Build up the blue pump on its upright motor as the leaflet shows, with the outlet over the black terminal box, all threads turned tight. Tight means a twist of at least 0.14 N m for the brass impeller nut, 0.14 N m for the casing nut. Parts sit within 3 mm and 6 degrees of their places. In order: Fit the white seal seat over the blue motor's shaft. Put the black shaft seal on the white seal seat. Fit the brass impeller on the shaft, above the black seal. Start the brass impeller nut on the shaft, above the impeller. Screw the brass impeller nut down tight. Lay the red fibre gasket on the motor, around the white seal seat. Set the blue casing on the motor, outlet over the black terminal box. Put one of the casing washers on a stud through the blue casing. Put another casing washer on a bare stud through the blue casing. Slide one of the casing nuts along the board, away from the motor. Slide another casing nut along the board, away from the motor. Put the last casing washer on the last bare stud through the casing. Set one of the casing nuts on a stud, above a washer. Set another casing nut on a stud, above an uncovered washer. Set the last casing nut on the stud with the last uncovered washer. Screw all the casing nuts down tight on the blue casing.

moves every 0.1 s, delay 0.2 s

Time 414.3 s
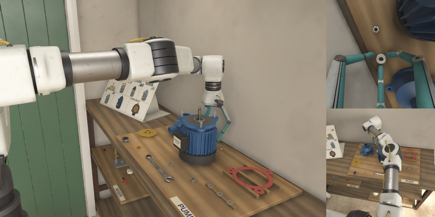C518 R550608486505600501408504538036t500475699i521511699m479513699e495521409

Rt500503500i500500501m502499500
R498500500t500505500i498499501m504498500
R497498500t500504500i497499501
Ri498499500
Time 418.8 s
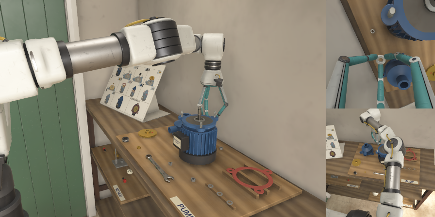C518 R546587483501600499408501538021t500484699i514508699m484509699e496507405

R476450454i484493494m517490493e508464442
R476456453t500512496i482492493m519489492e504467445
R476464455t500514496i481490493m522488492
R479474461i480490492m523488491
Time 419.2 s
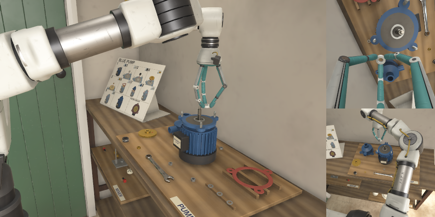C518 R539566470501600500408501539021t500484699i514509699m484509699e501492385

R485491473
R490504484
R495508493
hold
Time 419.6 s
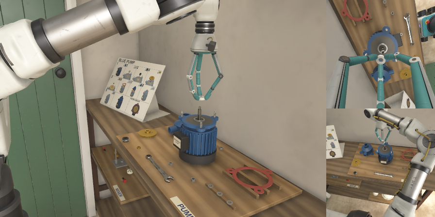C518 R532556455500600500408500539020t500485699i514509699m484509699e501484368

R498500500
hold
hold
R499504501
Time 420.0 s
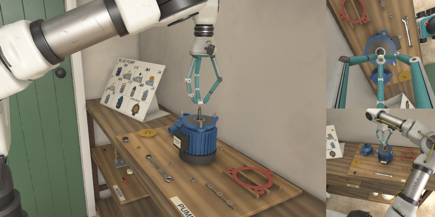C518 R531559453500600500408500539020t500485699i514509699m484509699e501485366

R499509500
R499514500
R499516500e502506498
R499518500
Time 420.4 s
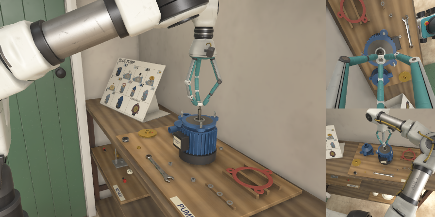C518 R531561453500600500408500539020t500485699i514509699m484509699e502486366

R499518501501500499500
R499518500
R499517500
R498514500500500500500t500511496i482491493m520490492
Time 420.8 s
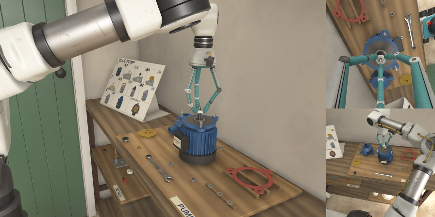C518 R531568453500600500408500539020t500485699i514509699m485509699e503488365

R498510501t500506498i489495496m513494496
R498505501t500502500i496498499m504498499
Rt500499500i500501500m499500500
Ri500501500m499501500
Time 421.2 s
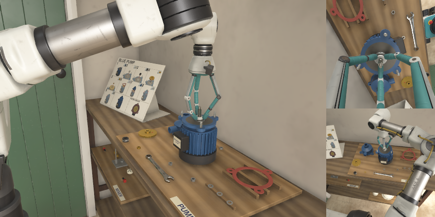C518 R531573453500600500408500539021t500484699i514509699m485509699e504491365

Rt500499499i501501500m498501500
Rt500499500i502502500m498501500
Rt500495500i505503500m495503500
Rt500495500i507504501
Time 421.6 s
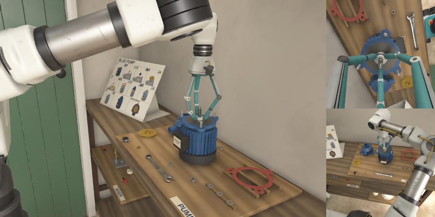C518 R531573453500600500408500539025t500482699i515509699m482510699e504491365

Rt500496500i508505501m498501500
Ri503501501
Ri500499500
hold
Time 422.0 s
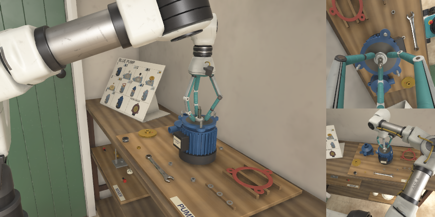C518 R531574453500600500408500539037t500477699i522513699m479512699e504492365

hold
R499488500i499500500
R499476501499500500500t500498500i500501500m499501500e496490502
R496461502e494484504
R490455505e492481505
R475458512e491480507
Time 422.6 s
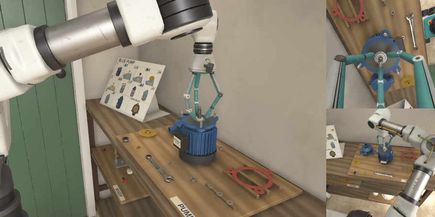C518 R531570453500600500408500539036t500476699i521512699m479512699e503490365

R459467519e490480511
R445488524e492486514
R439509527e495494518
R439526528e498502521
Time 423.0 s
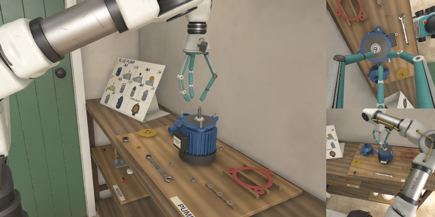C518 R524556456500600500408500539038t500474699i522513699m478513699e500482368

R441534527e499507525
R442538526e499509525
R443541525e498511529
R444542525e496511533
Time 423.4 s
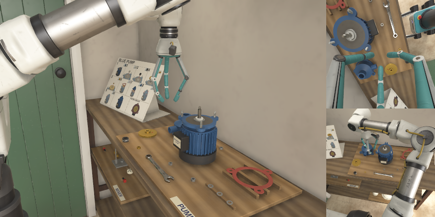C518 R502562466501600499408501539038t500474699i522513699m478513699e498481376

R446543524e495514536
R448542524e494515535
R450542522e493517535
R457538519e493517532
